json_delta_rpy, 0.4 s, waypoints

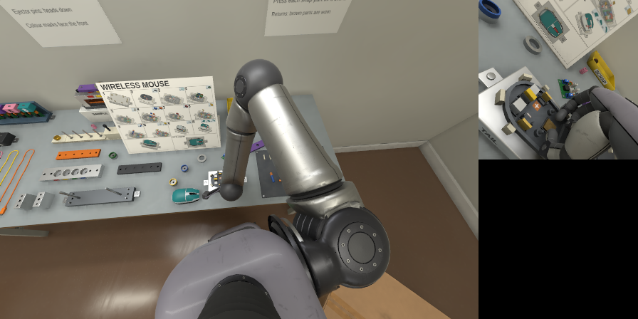R 352 -61 23, 0 0 -100, 97 -25 0, 7, tips 14 25 91, 15 54 92, 6 36 62, -8 34 55. Base. Head -20 64. Camera 110 -22 686, 42 -15 -90, -34 -94 0

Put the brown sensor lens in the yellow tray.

{"arm": {"position": {"x": 0.4, "y": -0.5, "z": -4.5}, "rotation": {"roll": 0.0, "pitch": 0.1, "yaw": -0.1}, "grip": 0.07, "thumb": {"thumb_x": 0.4, "thumb_y": 2.0, "thumb_z": 0.0}, "index": {"index_x": 0.5, "index_y": -3.1, "index_z": 0.0}, "middle": {"middle_x": 0.0, "middle_y": -0.1, "middle_z": -0.7}, "ring": {"ring_x": 0.0, "ring_y": -0.1, "ring_z": -0.5}}, "base": {"forward": 0.1, "left": 0.0, "turn_left": 0.0}}
